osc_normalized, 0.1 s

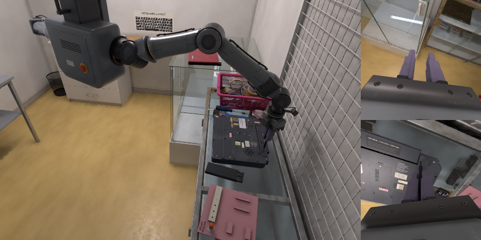R 206 -849 1084, 0 0 -100, -61 -80 0, 9. L 478 259 1164, 43 -61 -67, -82 -57 0, 26. Base. Camera -663 -917 1758, 68 42 -60, 53 -84 2

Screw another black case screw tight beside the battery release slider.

[-0.002, -0.005, -0.002, -0.001, 0.008, 0.339, 0.99, 0.000, 0.000, 0.000, 0.000, 0.000, 0.000, 0.44, 0.000, 0.000, 0.000]
